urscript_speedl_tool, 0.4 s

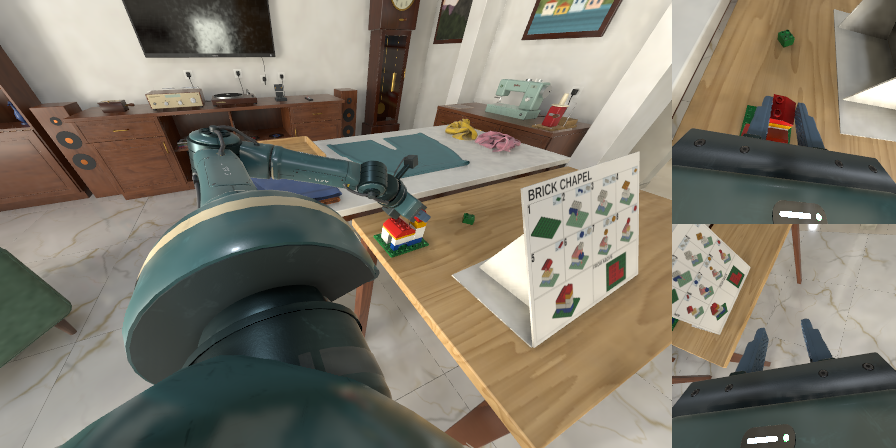R 535 84 -183, 48 65 60, 78 1 -63, 45. L 225 340 494, 72 63 31, 38 1 -92, 31. Base. Head 69 37. Camera 1202, 0 61 80, 100 0 0

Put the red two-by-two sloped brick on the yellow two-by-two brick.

speedl(in_tool([0.000, 0.000, 0.000, 0.00, 0.00, 0.00]), a=5) # right
rq_move(150) # right
speedl(in_tool([-0.026, -0.001, 0.019, -0.01, -0.05, 0.00]), a=5) # left
rq_move(212) # left
set_base([0.000, 0.000, 0.000])
set_head([0.00, 0.00])
